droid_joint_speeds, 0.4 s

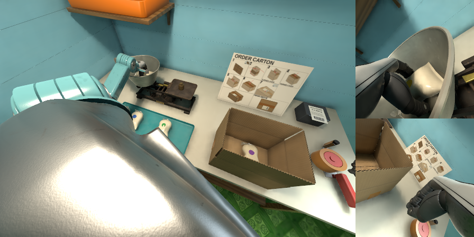R joints 57 44 -42 82 79 -72 -29, 556 -265 239, 0 0 -100, 63 78 0, 0, tips 13 39 123, 22 48 125, 4 50 125. L joints -6 40 40 90 25 -60 17, 359 691 155, 12 13 -98, -68 -71 -18, 66, tips 15 -6 124, 22 -88 125, 4 -88 125. Torso joints 396. Base. Head 49 56. Camera 88 53 641, 37 42 -83, 75 -66 0

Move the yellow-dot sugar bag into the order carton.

[0.00, 0.00, 0.00, 0.00, 0.00, 0.00, 0.00, 1.00, 0.000, 0.000, 0.000, 0.000, 0.000, 0.000, 0.000, 0.000, 0.000, 0.00, 0.00, 0.00, 0.00, 0.00, -0.01, 0.00, 0.45, -0.001, -0.022, 0.001, 0.000, 0.022, 0.000, 0.000, 0.020, 0.000, 0.000, 0.000, 0.000, 0.000, 0.00, 0.00]
